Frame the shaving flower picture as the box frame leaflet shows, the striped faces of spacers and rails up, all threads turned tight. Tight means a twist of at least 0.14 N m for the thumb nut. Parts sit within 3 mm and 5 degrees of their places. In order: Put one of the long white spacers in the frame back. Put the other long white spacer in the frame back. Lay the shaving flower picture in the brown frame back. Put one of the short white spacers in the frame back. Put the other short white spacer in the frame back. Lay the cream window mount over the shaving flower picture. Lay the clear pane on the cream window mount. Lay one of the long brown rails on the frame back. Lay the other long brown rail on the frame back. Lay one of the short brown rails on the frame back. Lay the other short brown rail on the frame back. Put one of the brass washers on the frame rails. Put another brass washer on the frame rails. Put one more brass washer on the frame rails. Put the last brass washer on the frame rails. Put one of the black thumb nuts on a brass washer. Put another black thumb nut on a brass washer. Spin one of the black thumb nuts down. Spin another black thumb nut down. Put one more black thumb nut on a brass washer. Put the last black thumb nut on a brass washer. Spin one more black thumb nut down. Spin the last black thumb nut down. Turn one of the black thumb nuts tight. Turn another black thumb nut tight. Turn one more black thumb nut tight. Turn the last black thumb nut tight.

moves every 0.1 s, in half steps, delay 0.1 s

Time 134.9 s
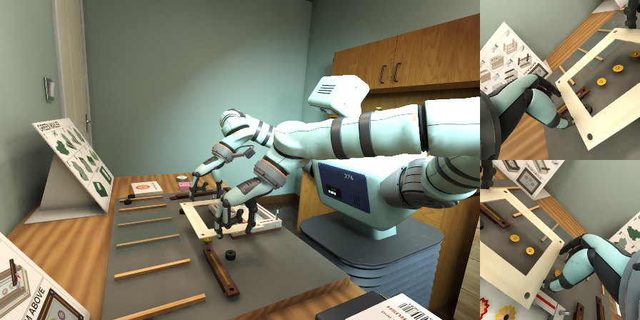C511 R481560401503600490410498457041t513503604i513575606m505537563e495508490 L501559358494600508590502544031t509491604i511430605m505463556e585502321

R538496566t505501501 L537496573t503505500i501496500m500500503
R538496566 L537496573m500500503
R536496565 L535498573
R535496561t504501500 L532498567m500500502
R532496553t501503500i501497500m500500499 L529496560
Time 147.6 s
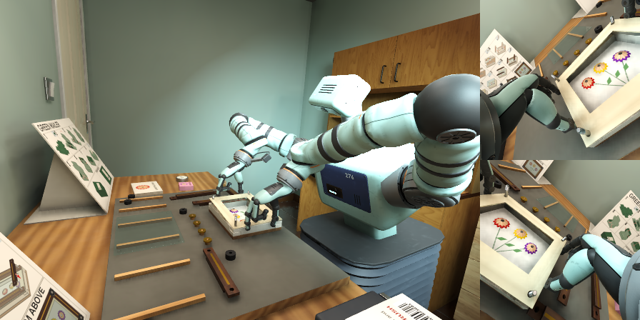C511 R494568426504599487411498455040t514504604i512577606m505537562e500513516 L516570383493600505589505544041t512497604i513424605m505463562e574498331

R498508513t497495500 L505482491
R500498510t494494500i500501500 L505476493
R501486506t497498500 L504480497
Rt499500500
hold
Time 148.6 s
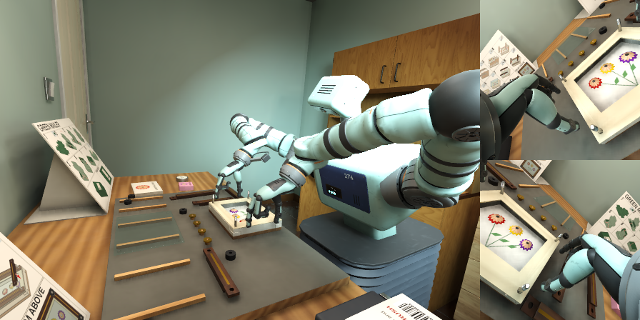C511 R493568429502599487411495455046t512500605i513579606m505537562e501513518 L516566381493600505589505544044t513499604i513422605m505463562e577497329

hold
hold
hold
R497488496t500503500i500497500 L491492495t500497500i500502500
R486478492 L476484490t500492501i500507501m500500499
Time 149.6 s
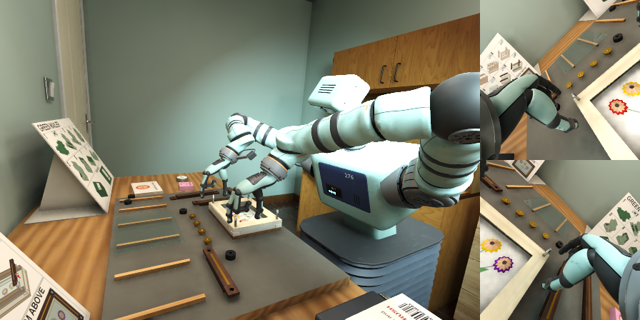C511 R477566421503599488410497456036t513506605i513572606m505537561e498513510 L499560374494600506590503544040t513497604i513425605m505463563e573499330

R395504458500502500500t500496500i500504500m500500501 L395510458502502502500
R395504456502502500500 L395522460
R399504457 L397526459502500502500
R410504461 L408524463
R423502467500502502500 L423520469500500502500
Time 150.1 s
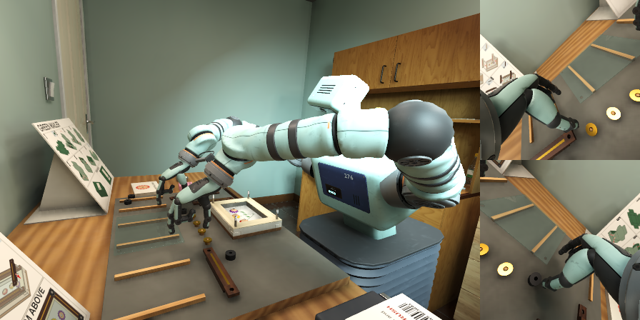C511 R448568409505599490410500457040t513504605i513575606m505537562e492519493 L470565363496600508590500543040t513497605i513425605m505463562e559511337

R443500476 L443514477
R463498484 L463508484
R483498493 L483502493500500502500
hold
R504496499
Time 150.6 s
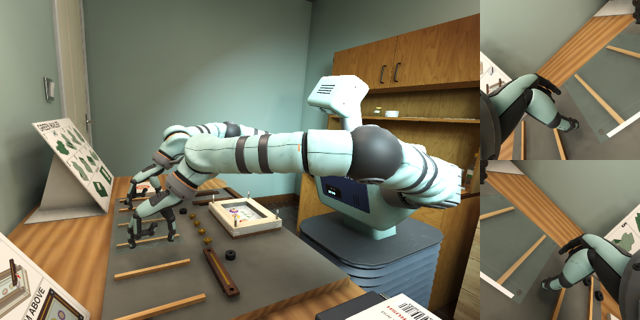C511 R436568405504599491410500457041t513503605i513576606m505537562e491521485 L458568358495600509590500543040t513497605i513425605m505463562e553516342

hold
L502498500
hold
hold
hold
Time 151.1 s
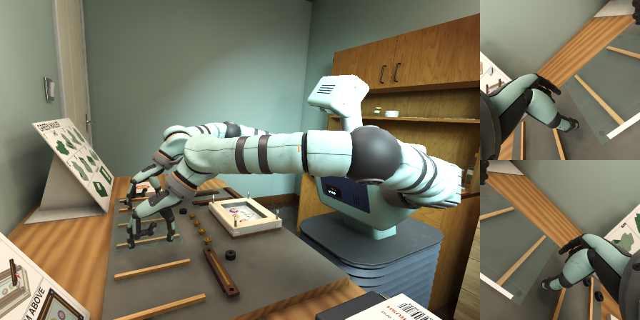C511 R436568404504599490410499457041t513503605i513576606m505537562e491521485 L457568358495599509590501543040t513497605i513425605m505463562e553517342

hold
R504504501 L504506501
R504514501 L504514501
R504518501 L504516499
R504516499 L504516499
R504510499 L504512501
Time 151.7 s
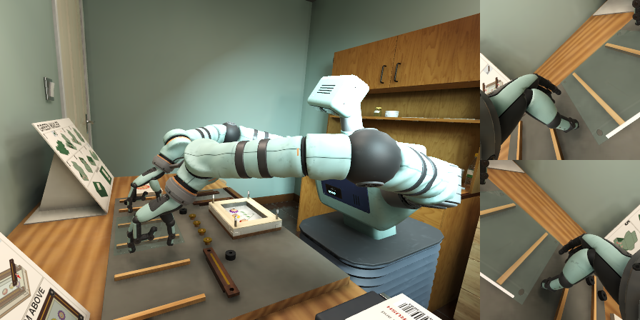C511 R436571405504599490410499457041t513503605i513576606m505537562e491523486 L458571358495599509590501543040t513497605i513425605m505463562e553518342

R504506499 L503508504
R505502495 L501502506
R507500493 L499498508
R507498493 L499498508
R507496493 L499496508
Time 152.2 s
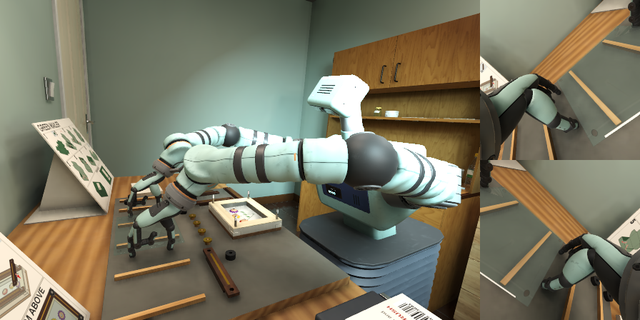C511 R436574403504599490410499457041t513503605i513576606m505537562e490524485 L457574359495600509590501543040t513497605i513425605m505463562e552519342

R507496493t500504500i500497500 L499496508
R507496493t501510500i500490500m500500498 L499496508
Rt502516500i501484500m500500497 Lt503500500
Rt503513500i502487500 Li502499500
Rt503504500i502494500m500500497 Lt505500500
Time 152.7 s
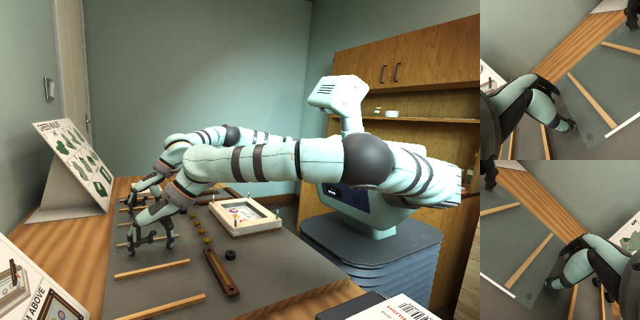C511 R437574402504599490409499458032t510509605i511570606m505537561e490524484 L456574360495600508590501543040t509497604i511425605m505463562e551519344

R508494497t502497500i502501500m500500497 Lt506500500
R508488497t502494500i502504500 L503488506t507500500i502499500
R508478497t502494500i502504500m500500497 L503478506t508500500i503499500
R516466499t502494500i502504500m500500499 L512468510t509500501
R527460505t502494500m500500501 L525462514
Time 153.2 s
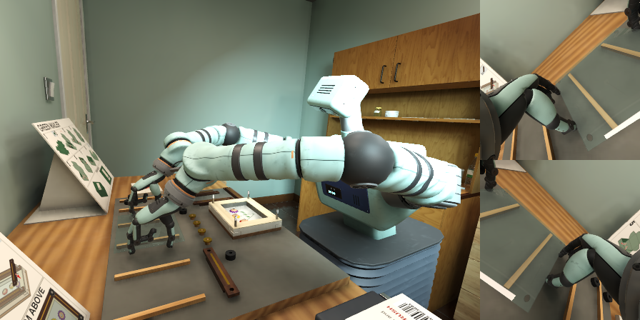C511 R437571402504599491409499458030t510511605i511570605m505537556e491521484 L457571360495600509590501543041t510497604i512425605m505463562e552517343

R547460512i502503500m500500502 L545460523t509499501
R562464518m500500503 L560464528
R571466522t503496500 L564466531t508499500
R573468522i502502500m500500502 L567468533t508499500
R573474522m500500502 L569472533i502499501
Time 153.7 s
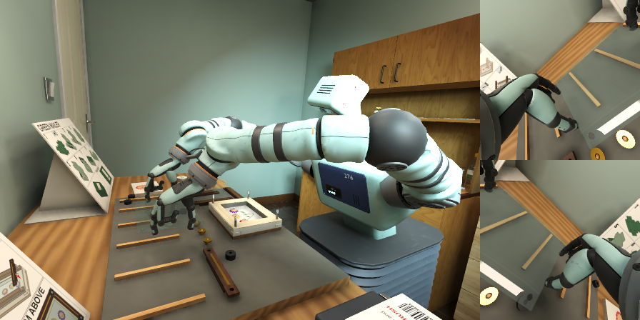C511 R451562408503599490409498458034t509508604i511573605m505537559e494514495 L470563366494600508590502543041t512497605i513424605m505463562e562507337

R573480524 L571480534
R576486525t504496500 L571488534
R577492525 L571492534t505499500i501500500
R576496525502496500500 L573496534t502494500i501506500m500500499
R576496525m500500501 L573496534t502487500i501512500m500500497
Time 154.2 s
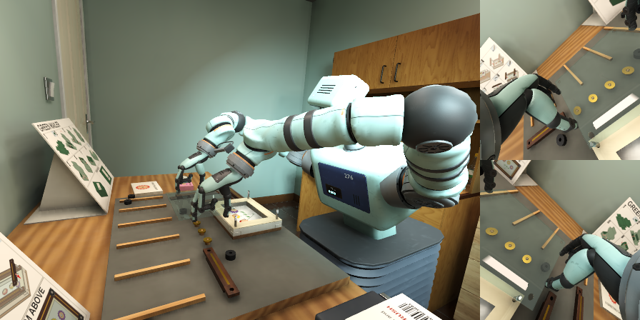C511 R468559415503599490409498458036t509507604i511573605m505537561e497511504 L488560373494599508590502543041t512497604i513424606m505463562e569501333

R576496525 L573496534t502484499i502516499
R575496523 L571496532t502490500i502510500m500500497
R571496522i502502500 L566496531t502499500i502503500m500500497
R562496519 L560496528500500500500t501505500i501498500
R549496516 L547498524t502506500i502496500m500500497
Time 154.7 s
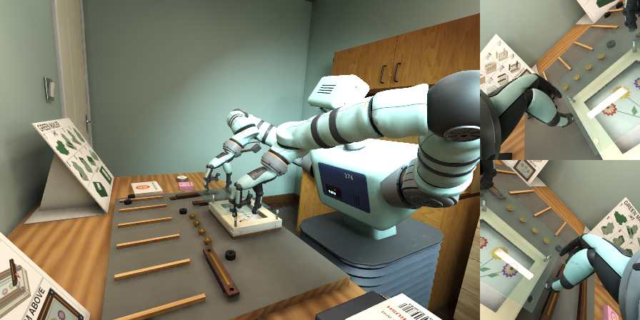C511 R489560423503600491410498457037t508505604i511572605m505537561e501508512 L508560381494599508590501544026t511486604i511433605m505463558e577496330

R536498510 L534496518t502506500i502496500
R521498504 L518496511t502506500i502496500m501500500
Li502497500m500500502
Lt503505500i502497500m500500503
Lm500500503
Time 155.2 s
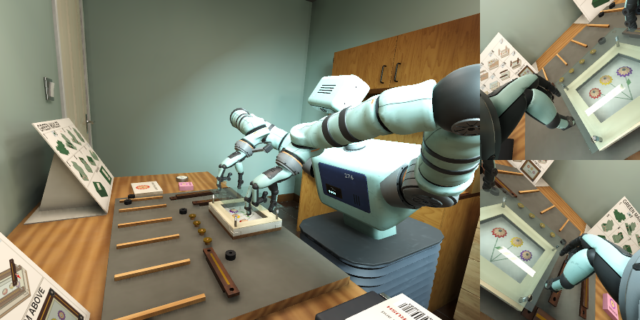C511 R494560425503600491410499457037t509505604i511573605m505537561e501507513 L514560383494600508590501544033t510491604i511429605m505463557e578495330

L503498504
R506502497 L501502504500502500500i502498501m500500502
R506508497500502500500 L499506504500504500500t503503501
R504508497 L498506502i502498500
R506504497 L500504502m500500501
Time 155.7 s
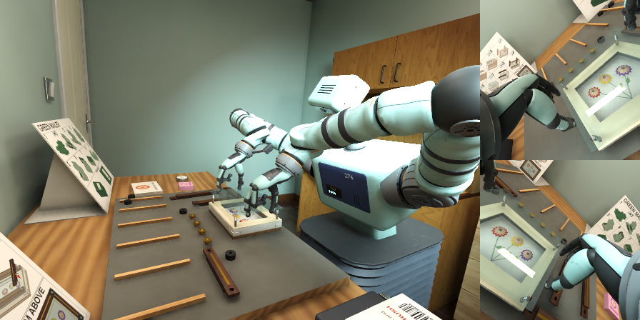C511 R495561425503600491409499458037t509505604i511573605m505537561e501508512 L514561384495600508590501543035t510493604i511427606m505463560e578495330

L501500504
R504498499 L501498506
L501498506t503502500
R502498498 L499498504
R501498496 L498498502
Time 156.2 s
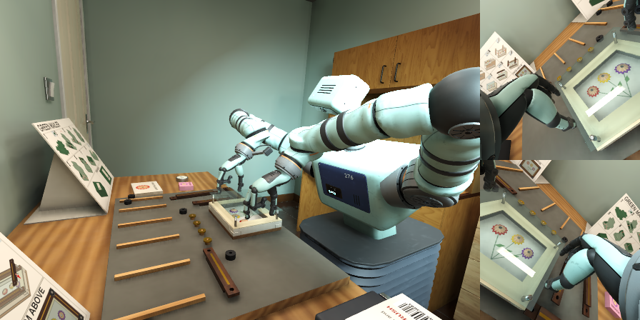C511 R495562425503600491409499458037t509506604i511573605m505537561e501508512 L514562384495600508590501543037t510494605i511427605m505463561e577496330

R503498495 L500498502
R505498495
R506498497 L502498502
hold
R504498497 L501498504
